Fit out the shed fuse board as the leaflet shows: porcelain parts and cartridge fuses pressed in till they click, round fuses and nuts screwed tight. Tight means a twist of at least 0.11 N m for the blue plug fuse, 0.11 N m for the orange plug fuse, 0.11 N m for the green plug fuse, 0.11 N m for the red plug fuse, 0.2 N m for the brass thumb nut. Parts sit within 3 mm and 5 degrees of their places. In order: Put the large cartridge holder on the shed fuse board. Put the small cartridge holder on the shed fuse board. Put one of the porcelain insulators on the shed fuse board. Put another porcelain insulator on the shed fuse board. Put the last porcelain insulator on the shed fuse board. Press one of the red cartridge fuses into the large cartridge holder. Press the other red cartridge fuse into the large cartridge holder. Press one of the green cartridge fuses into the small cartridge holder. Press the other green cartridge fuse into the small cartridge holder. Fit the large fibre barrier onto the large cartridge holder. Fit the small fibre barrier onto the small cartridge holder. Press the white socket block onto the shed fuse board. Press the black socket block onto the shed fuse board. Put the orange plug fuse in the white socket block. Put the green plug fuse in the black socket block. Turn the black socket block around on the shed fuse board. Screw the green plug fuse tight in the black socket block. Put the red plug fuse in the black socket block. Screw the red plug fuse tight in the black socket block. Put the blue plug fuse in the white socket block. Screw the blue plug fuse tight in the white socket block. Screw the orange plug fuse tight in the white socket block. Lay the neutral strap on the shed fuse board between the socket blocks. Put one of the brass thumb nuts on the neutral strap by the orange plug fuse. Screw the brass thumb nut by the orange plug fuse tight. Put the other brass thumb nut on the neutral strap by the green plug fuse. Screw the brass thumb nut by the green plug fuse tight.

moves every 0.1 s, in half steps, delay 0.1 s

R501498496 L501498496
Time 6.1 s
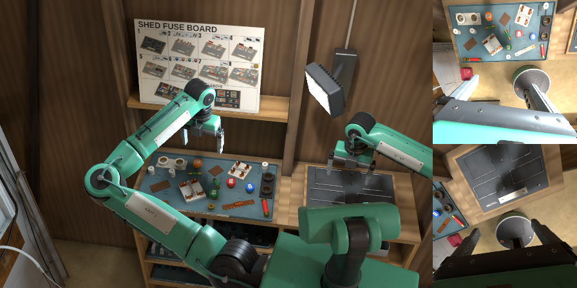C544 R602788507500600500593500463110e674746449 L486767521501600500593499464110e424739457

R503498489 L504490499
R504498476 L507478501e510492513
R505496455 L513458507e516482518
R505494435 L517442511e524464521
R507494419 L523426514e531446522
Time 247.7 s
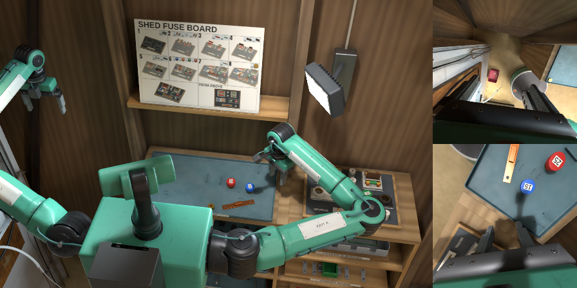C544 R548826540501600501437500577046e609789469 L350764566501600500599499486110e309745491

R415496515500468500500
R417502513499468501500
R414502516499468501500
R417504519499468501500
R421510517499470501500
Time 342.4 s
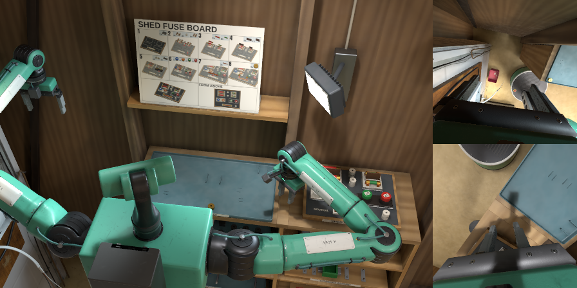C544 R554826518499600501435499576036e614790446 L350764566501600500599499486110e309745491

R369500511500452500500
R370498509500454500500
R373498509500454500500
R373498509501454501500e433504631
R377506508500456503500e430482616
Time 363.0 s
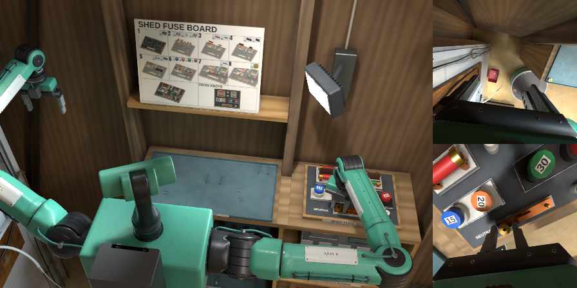C544 R604837515499600501591501458031e614783421 L350764566501600500599499486110e309745491

hold
hold
R500498497501502499469
hold
hold
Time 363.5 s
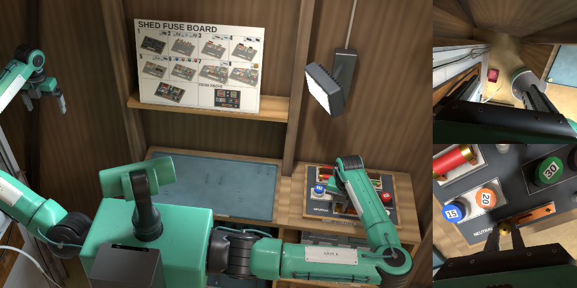C544 R604837515500600502593501462023e614783421 L350764566501600500599499486110e309745491

hold
R500498497500508500500
R500500497500546500500
R500500497500590500500
R500500497499612501500
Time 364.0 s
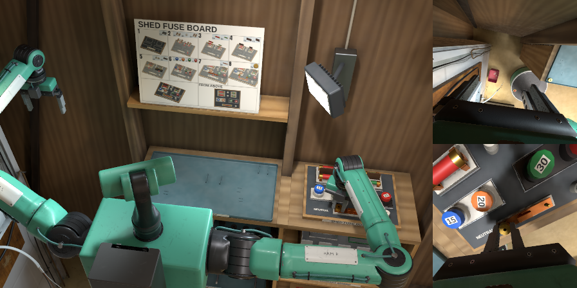C544 R604837515500600502582501443022e614783421 L350764566501600500599499486110e309745491

R500500497500618503500
R500500497501618501500e503512503
R500500497501618501500
R500500497501616501500
R500500497501618501500
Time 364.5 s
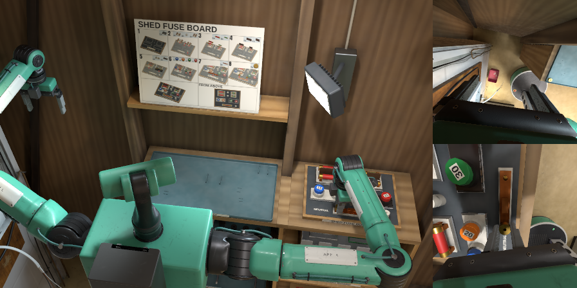C544 R604837515500600501491501400022e614784421 L350764566501600500599499486110e309745491

R500500497501618501500
R500500497501618501500
R500500497501618501500
R501500496501618501500
R501500496501618501500
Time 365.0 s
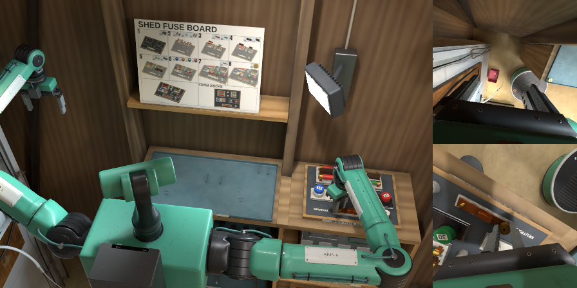C544 R604837515500600502409500459022e614784421 L350764566501600500599499486110e309745491

R501500496500616500500
R501500496499618501500
R500500497499618501500
R500500497501618501500
R500500497501616501500
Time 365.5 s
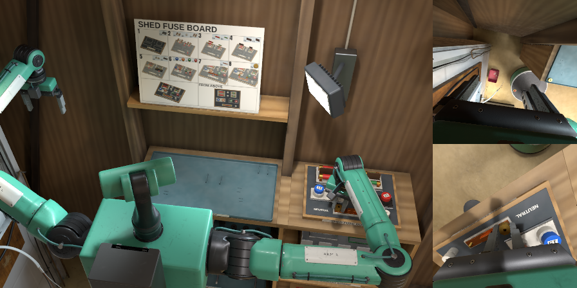C544 R604837515500600502420499560022e614784421 L350764566501600500599499486110e309745491

R501500496500616503500
R500500497500616503500
R500500497501618501500
R500500497501618501500
R500500497501618501500
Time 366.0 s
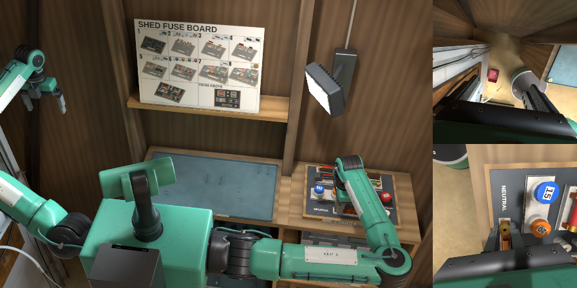C544 R604837515500600502512498599022e614783421 L350764566501600500599499486110e309745491

R500500497501616501500
R500500497501616501500
R500500497501610501500
R500500497501570501500
R500500497500528500500
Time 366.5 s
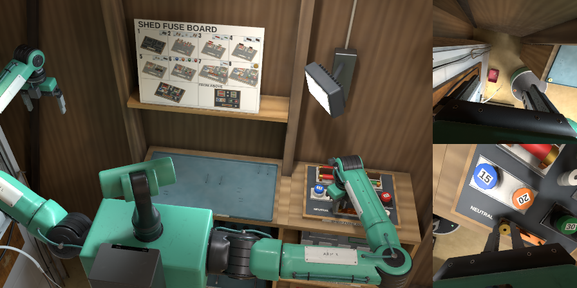C544 R604837515500600502590499543022e614783421 L350764566501600500599499486110e309745491

hold
hold
R500500497500498500510
R500500497500498500509
hold
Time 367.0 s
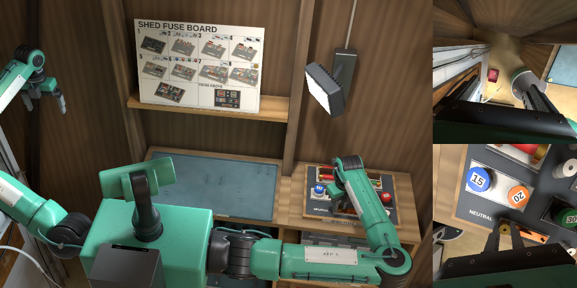C544 R604837515500600502592499538031e614783421 L350764566501600500599499486110e309745491

hold
R499498499500492500500
R499498499500454500500
R499498499500412500500
R500498497500388500500
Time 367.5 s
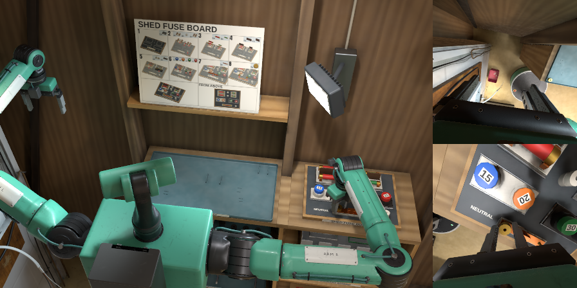C544 R604837515500600502582499557031e614783421 L350764566501600500599499486110e309745491

R500498497499384499500
R499498499500382497500
R499498499501382499500
R499498499500384500500
R500498497500384500500
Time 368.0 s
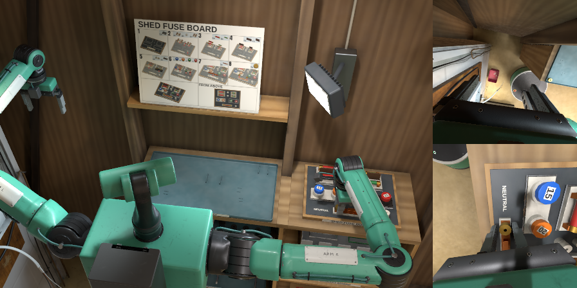C544 R604837515500600502491498600031e614783421 L350764566501600500599499486110e309745491

R499498499500384500500
R500498497501382499500
R499498499500382497500
R499498499500384497500
R499498499500384500500
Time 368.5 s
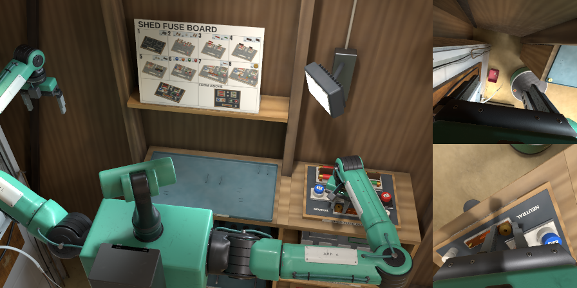C544 R604837515500600502409499540031e613783421 L350764566501600500599499486110e309745491

R500498497500384500500
R501498499500384500500
R499498499500382497500
R499498499500384497500
R500498497500384500500
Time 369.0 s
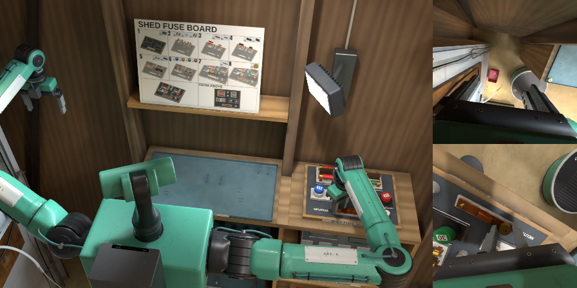C544 R604837515500600502420501440031e614783421 L350764566501600500599499486110e309745491

R500498497500384500500
R499498499500382500500
R499498499499382499500
R500498500499384499500
R500498497500384500500
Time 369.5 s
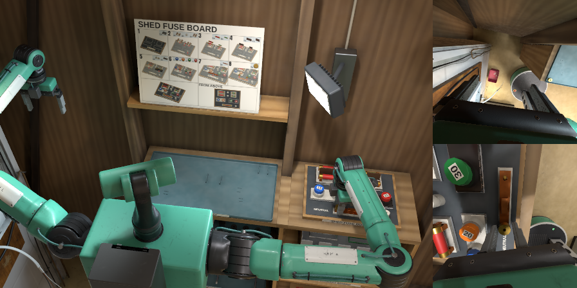C544 R604837515500600501513501401031e614783421 L350764566501600500599499486110e309745491

R500500497500384500500
R500500497501384499500
R499498499500390497500
R499498499499430499500
R499498499500474500500
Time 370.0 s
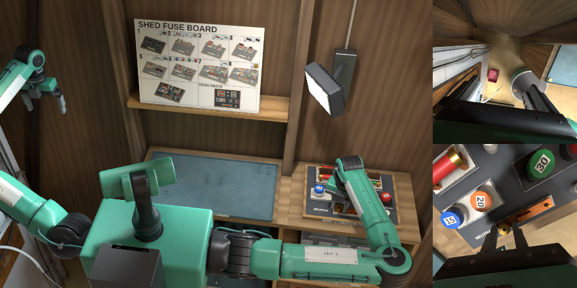C544 R604837515500600502590501457031e613782421 L350764566501600500599499486110e309745491

hold
R500498497500500500500
hold
R499498499500500500469
hold
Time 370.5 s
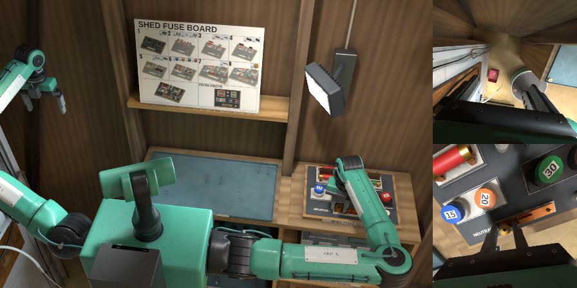C544 R604837515499600501592501462031e614782421 L350764566501600500599499486110e309745491

hold
hold
R500498497500508500500
R500498497500548500500
R500498497500590500500
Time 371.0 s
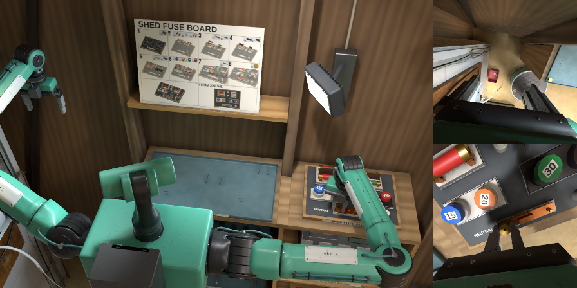C544 R604837515499600501590501457022e614782421 L350764566501600500599499486110e309745491

R500498497500612500500
R500498497501616501500
R501498499501616501500e503510503
R501498499501616501500
R501498499501618501500
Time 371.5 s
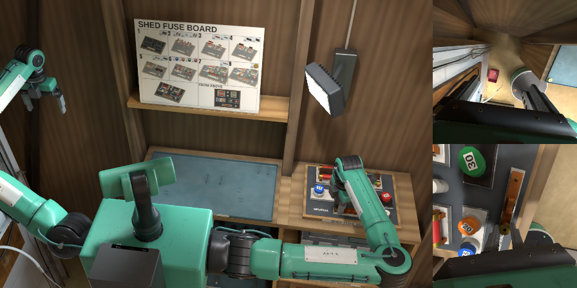C544 R604837515500600501512501401022e614783421 L350764566501600500599499486110e309745491

R500498497501618501500
R500498497501618501500
R501498496501616501500
R501498496501616501500
R501498496500616500500
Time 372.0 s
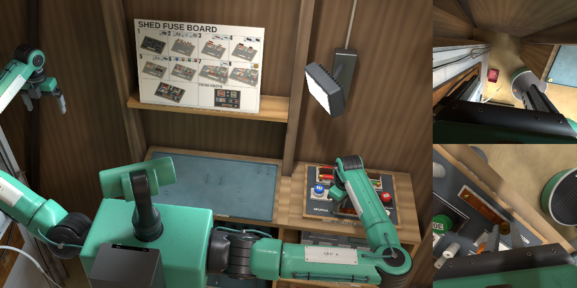C544 R604837515499600502419500441022e614783421 L350764566501600500599499486110e309745491

R501498496500618500500
R501498496500616500500
R501498496500616500500
R501498496501616501500
R501498496501618501500
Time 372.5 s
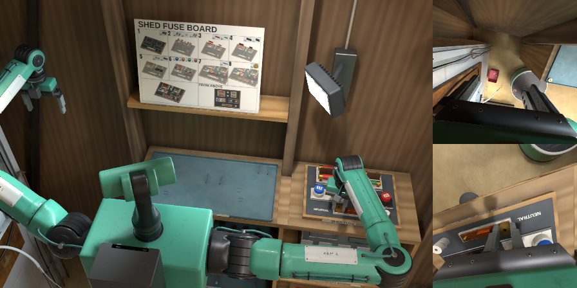C544 R604837515500600501409499541022e614783421 L350764566501600500599499486110e309745491

R500498494501618501500
R499498496500616503500
R499498496500616503500
R499498496501616501500
R499498496501616501500
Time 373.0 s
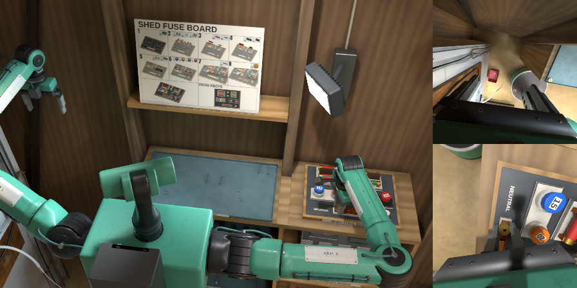C544 R604837515500600502491498600022e614783421 L350764566501600500599499486110e309745491

R499500496501616501500
R499500496501618501500
R500500497501618501500
R500500497501610501500
R500500497501570501500
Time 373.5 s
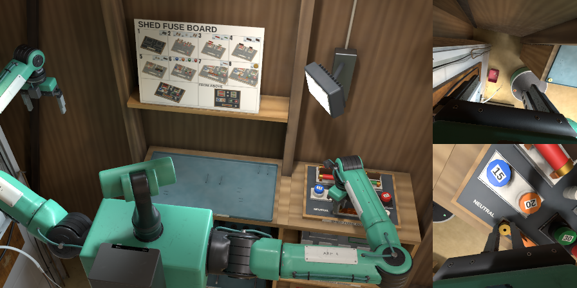C544 R604837515500600501582499557022e614782421 L350764566501600500599499486110e309745491

hold
R500498497500504500500
hold
hold
R500498497500500500510
R500498497500500500509
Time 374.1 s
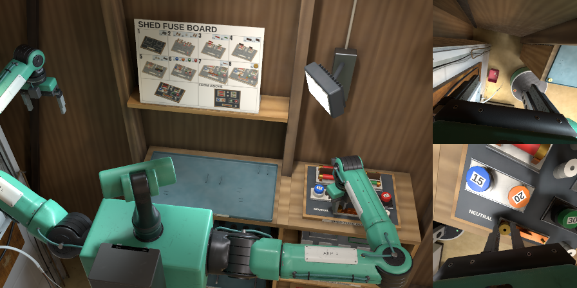C544 R604837515500600502592500539022e613782421 L350764566501600500599499486110e309745491

R499500499500492500500
R499500499500452500500
R499498499500410500500
R500498497500388500500
R500498497500384500500
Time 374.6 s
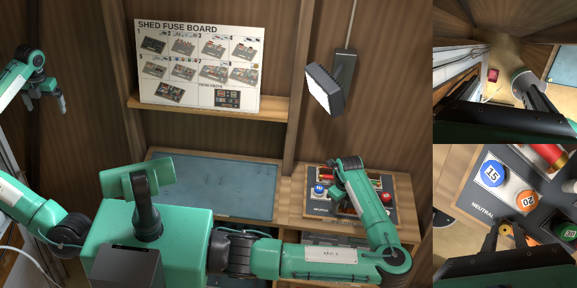C544 R604837515500600501575499566031e614782421 L350764566501600500599499486110e309745491

R499498499500384497500
R499498499500384497500e503512503
R499498499500382500500
R499498499500382500500
R500500497499384499500
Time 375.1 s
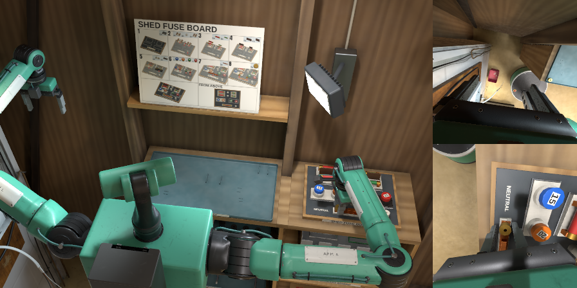C544 R604837515499600502479498598031e614783421 L350764566501600500599499486110e309745491

R500498497501384499500
R499498499501382499500
R499498499501384499500
R499498499499382499500
R500498497499384499500
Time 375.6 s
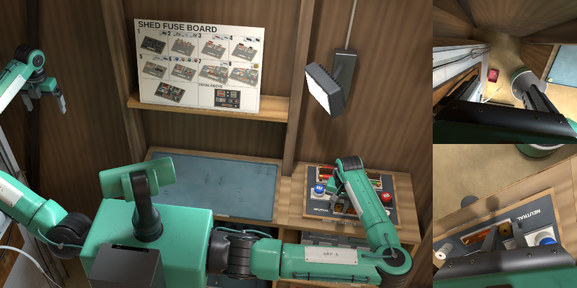C544 R604837515500600502405499530031e614783421 L350764566501600500599499486110e309745491

R500498497500384500500
R500498497500384500500
R499498499500382500500
R499498499501382499500
R500498500501384499500
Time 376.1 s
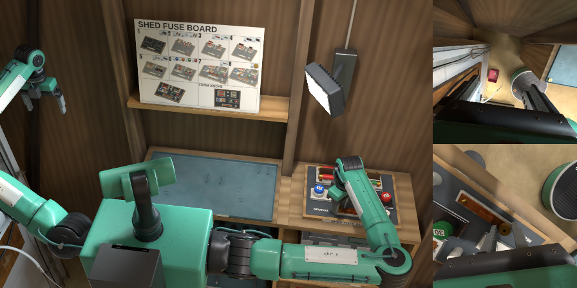C544 R604837515499600501427500432031e614783421 L350764566501600500599499486110e309745491

R500498497499384499500
R500498497499384499500
R499498499499384499500
R499498499500384500500
R499500499500382500500
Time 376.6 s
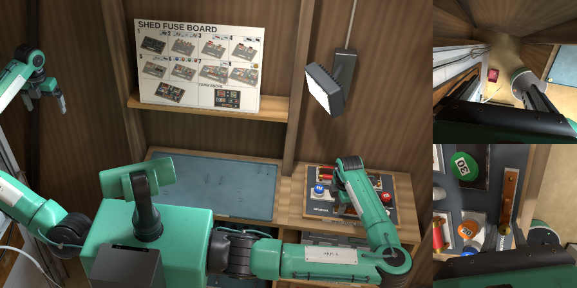C544 R604837515500600501523501403031e614783421 L350764566501600500599499486110e309745491

R500498497501382499500
R500498497500390497500
R500498497499432499500
R499498499500474500500
hold
